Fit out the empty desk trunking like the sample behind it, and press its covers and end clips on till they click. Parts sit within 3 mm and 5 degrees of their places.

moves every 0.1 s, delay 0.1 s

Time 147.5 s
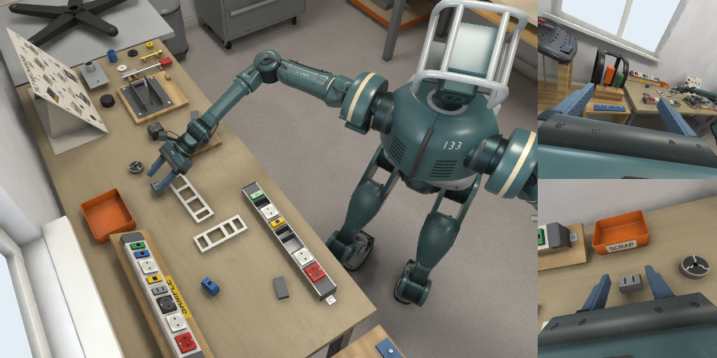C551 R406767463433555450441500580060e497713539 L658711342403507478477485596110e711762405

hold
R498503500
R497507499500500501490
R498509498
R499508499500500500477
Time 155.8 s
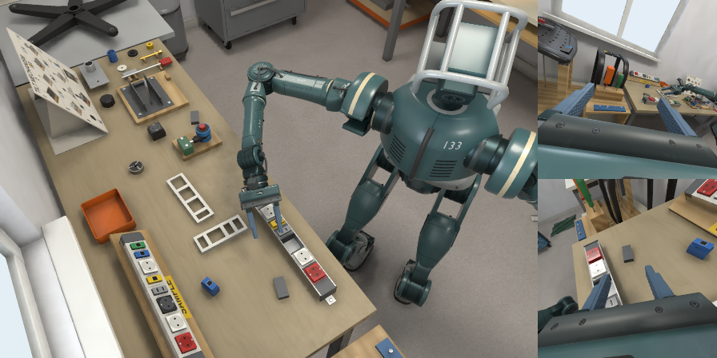C551 R495757408518555418402500478060e491717527 L658711342403507478477485596110e711762405

R474496481500519499500
R473498481500519500500
R474499482500519500500
R474500482500519500500
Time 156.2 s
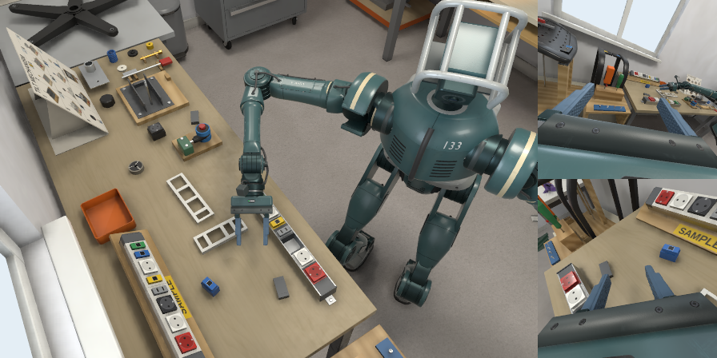C551 R483755398492555417400500509060e488717519 L658711342403507478477485596110e711762405

R473501482500519500500
R473503482500519500500
R474505483500519500500
R474506483500519500500
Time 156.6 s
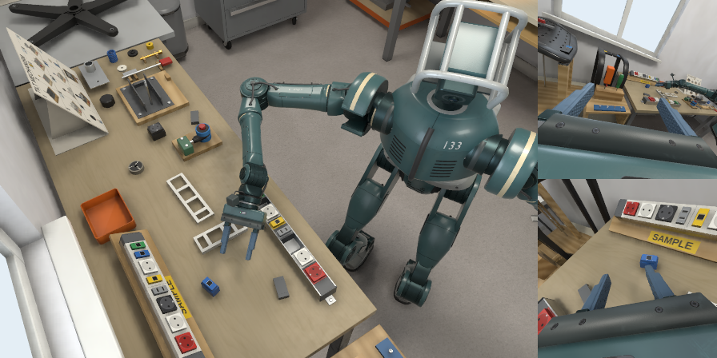C551 R473756390472555421406500534060e486720508 L658711342403507478477485596110e711762405

R474506483501519500500
R476508484501517500500
R479511486500515500500
R483515489500511500500e501505477
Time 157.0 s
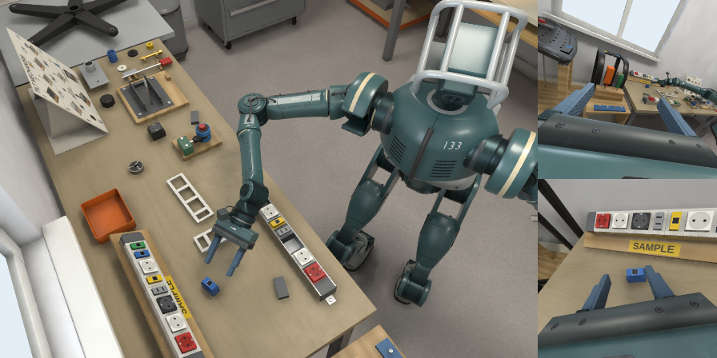C551 R461760382450555433420500559060e485725495 L658711342403507478477485596110e711762405

R488517491500507500500e502506483
R493515494500504500500e502507490
R497512498
R499507499
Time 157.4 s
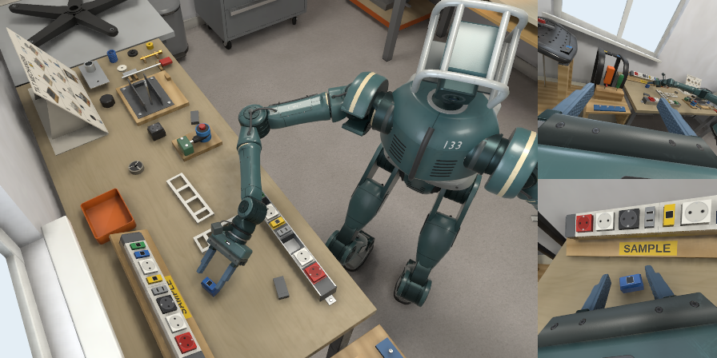C551 R458766379446555437424500565060e486727490 L658711342403507478477485596110e711762405

hold
hold
hold
R498502499
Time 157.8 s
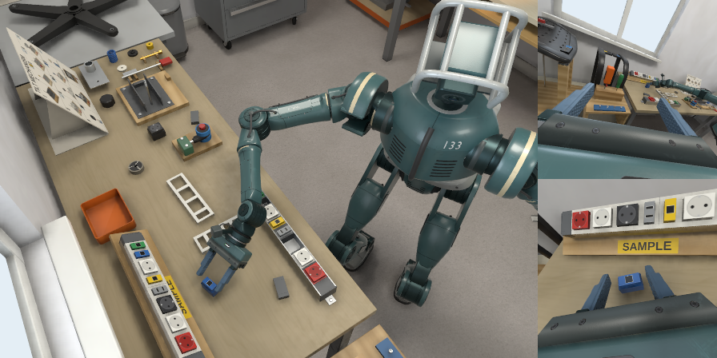C551 R458767379446555437424500565060e486727490 L658711342403507478477485596110e711762405

R497504499500500500490
R498506499
R498506499500500501474
hold
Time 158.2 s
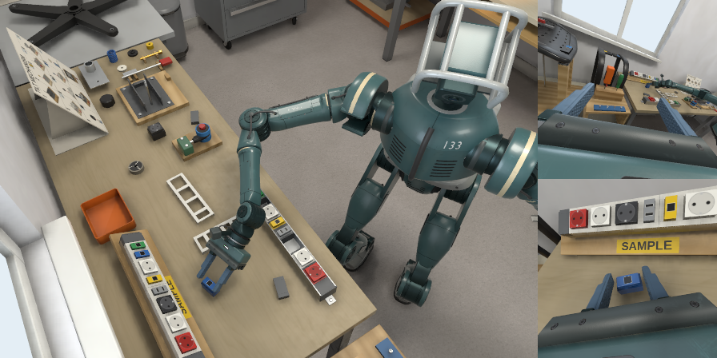C551 R456769379446555437424500565041e487728489 L658711342403507478477485596110e711762405

R500502500
hold
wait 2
R500499501500499499504
R502494503500498499500
